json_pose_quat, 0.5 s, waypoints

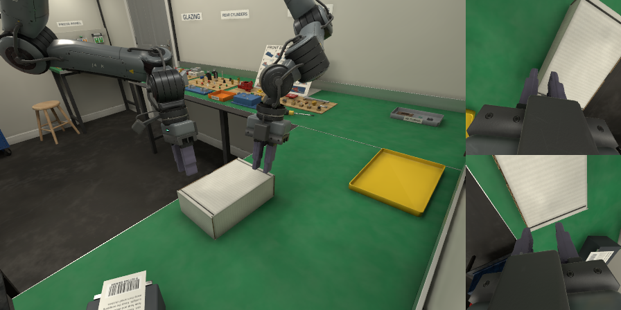R 129 -123 148, 24 -8 -97, 96 -13 25, 40. L 274 6 150, -1 -23 -97, -98 -21 5, 20. Base. Camera 611 -412 498, -63 59 -50, 71 70 -6
{"right": {"position": [0.129, -0.123, 0.148], "rotation": [0.109, 0.750, 0.649, 0.064], "gripper": 0.040}, "left": {"position": [0.274, 0.006, 0.150], "rotation": [0.091, 0.775, -0.621, 0.069], "gripper": 0.020}, "base": [0.000, 0.000, 0.000]}

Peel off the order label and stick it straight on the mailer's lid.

{"right": {"position": [0.162, -0.259, 0.163], "rotation": [0.304, 0.762, 0.545, 0.174]}, "left": {"position": [0.209, 0.050, 0.165], "rotation": [0.083, 0.777, -0.621, 0.062], "gripper": 0.000}}
